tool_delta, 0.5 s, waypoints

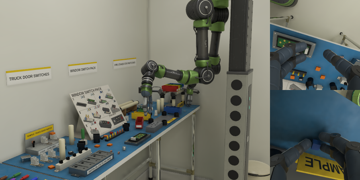R 456 532 2538, -13 99 -5, 5 -4 -100, 14, tips 0 -15 146, 12 16 147, -12 16 147. L 58 361 1538, 0 100 0, -26 0 -96, 29, tips 0 24 145, 12 -23 146, -12 -23 146. Base. Camera 545, 0 16 99, 100 1 0

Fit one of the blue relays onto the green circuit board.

R500500500500500499493t500502500i500491500m500497500 L500500500500500500501t500500500i500500500m500500500 B500500500
